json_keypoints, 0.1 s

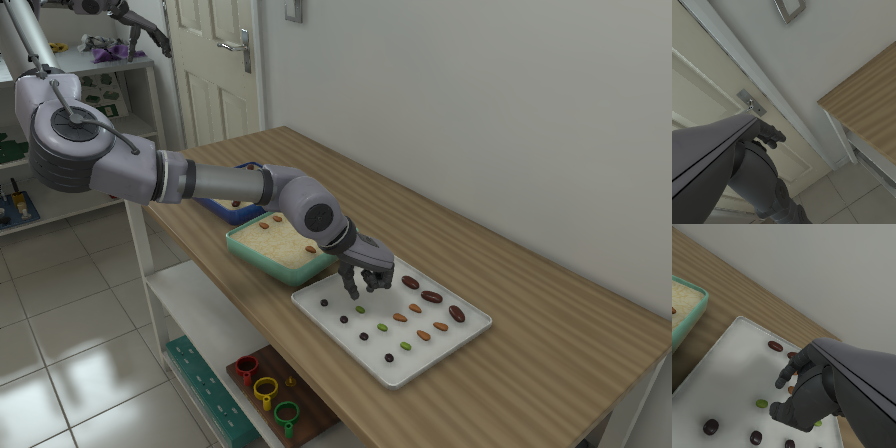R 404 -661 58, 0 0 -100, 98 -22 0, 8, tips 15 30 125, 22 63 126, 5 43 74, -11 40 66, -27 37 59. L 454 443 250, 0 0 -100, -100 0 0, 96, tips 15 12 123, 26 -105 124, 5 -106 125, -16 -106 122, -40 -102 103. Base. Camera -67 -1195 613, 52 68 -51, 80 -60 1
{"right": {"points": [404.5, -661.0, 177.8, 390.6, -658.0, 57.8, 418.0, -664.2, 57.7], "thumb": [15.3, 30.2, 124.6], "index": [21.9, 63.2, 125.7], "middle": [5.0, 43.3, 73.8], "ring": [-11.3, 40.1, 65.8], "little": [-27.0, 37.4, 59.4]}, "left": {"points": [453.6, 443.1, 370.4, 395.6, 443.1, 250.4, 511.6, 442.9, 250.4], "thumb": [15.0, 12.0, 123.1], "index": [25.9, -105.4, 124.4], "middle": [5.0, -106.2, 125.3], "ring": [-16.1, -106.3, 121.7], "little": [-39.7, -102.0, 103.2]}, "base": [0.0, 0.0, 0.000]}

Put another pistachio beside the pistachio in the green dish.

{"right": {"points": [404.6, -657.6, 148.0, 390.6, -654.4, 28.1, 418.0, -660.6, 28.0], "thumb": [15.1, 30.0, 124.6], "index": [21.7, 63.6, 125.7], "middle": [5.0, 43.4, 74.0], "ring": [-11.4, 40.0, 65.9], "little": [-27.0, 37.4, 59.5]}, "left": {"points": [453.9, 443.1, 370.7, 395.9, 443.1, 250.7, 511.9, 442.9, 250.7]}}
